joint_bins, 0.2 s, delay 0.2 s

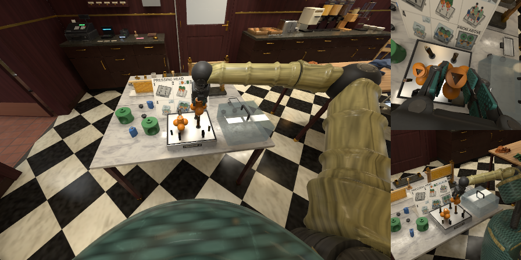R joints 105 41 82 117 72 81 79, 748 -88 276, 48 -2 -88, -3 -100 0, 43. Torso joints 630. Base. Camera 130 -8 698, 68 -7 -73, -10 -100 0

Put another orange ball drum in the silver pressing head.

126 128 126 129 125 126 129 75 128 128 128 128
